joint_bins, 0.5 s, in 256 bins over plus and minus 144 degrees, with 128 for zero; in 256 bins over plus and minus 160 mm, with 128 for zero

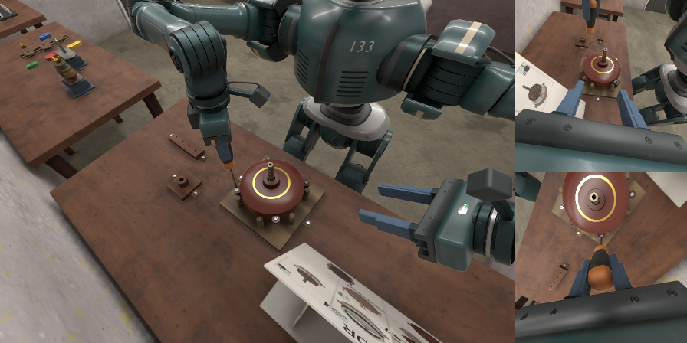R joints 109 26 -88 99 -72 98 -63, 419 -65 247, 1 -1 -100, 67 74 0, 29. L joints 105 83 -93 112 -33 73 -70, 369 235 272, -1 -84 -54, -100 6 -7, 54. Torso joints 378. Base. Camera 604 220 623, -39 -41 -82, -64 77 -8

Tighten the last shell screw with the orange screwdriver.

124 128 133 128 125 131 74 1 128 128 128 128 128 128 128 126 128 128 128 128
